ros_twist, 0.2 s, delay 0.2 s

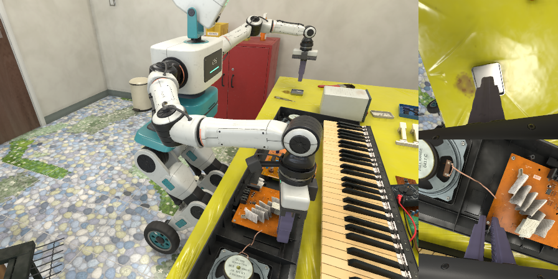R 519 -541 36, 0 0 -100, -15 99 0, 11. L 472 591 82, 0 0 -100, 100 -6 -1, 0. Base. Camera 506 -974 516, -32 81 -50, 93 36 0

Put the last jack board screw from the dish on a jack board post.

right_twist: {linear: {x: 0.000, y: 0.000, z: 0.000}, angular: {x: 0.00, y: 0.00, z: 0.00}}
right_gripper: {position: 0.011}
left_twist: {linear: {x: 0.017, y: -0.084, z: -0.089}, angular: {x: 0.01, y: 0.01, z: -0.02}}
left_gripper: {position: 0.013}
cmd_vel: {linear: {x: 0.000, y: 0.000}, angular: {z: 0.00}}
